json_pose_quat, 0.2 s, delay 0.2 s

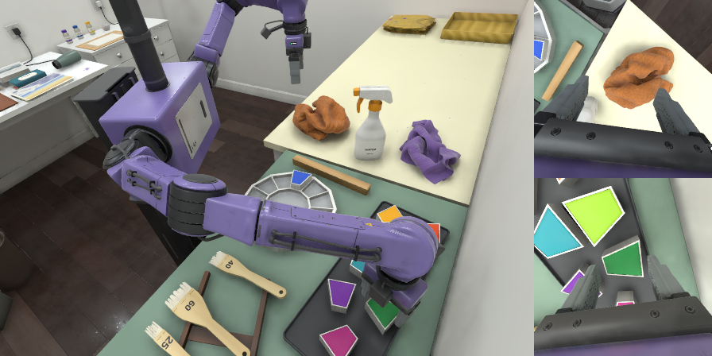R 642 -416 924, 0 0 -100, 75 -67 0, 68. L 412 218 1124, 0 0 -100, 0 100 0, 94. Base. Camera 525 -686 1534, -21 70 -69, 98 17 -12
{"right": {"position": [0.642, -0.416, 0.924], "rotation": [0.001, -0.912, -0.409, 0.001], "gripper": 0.068}, "left": {"position": [0.412, 0.218, 1.124], "rotation": [0.000, 0.000, -1.000, 0.000], "gripper": 0.094}, "base": [0.000, 0.000, 0.000]}

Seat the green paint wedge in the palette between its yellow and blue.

{"right": {"position": [0.643, -0.414, 0.902], "rotation": [0.001, -0.912, -0.410, 0.001]}}
